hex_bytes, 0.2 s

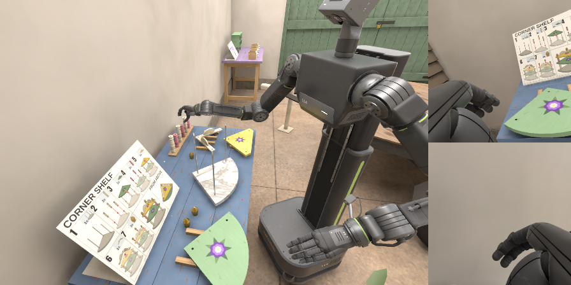R -212 561 1121, -55 82 15, -53 -49 69, 42, tips 12 12 105, 20 66 106, 5 67 105, -8 34 55, -18 33 50. L 221 552 319, -44 87 23, 87 35 35, 81, tips 13 10 103, 18 -89 104, 3 -90 105, -11 -90 102, -24 -88 86. Base. Camera 729, -2 55 83, 100 4 0

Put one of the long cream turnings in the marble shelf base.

7F880586799A8BD8B47AB800800800800800800800800800800800800800800800800800800800800800000800800800800800800800800800800800800800800800800800800
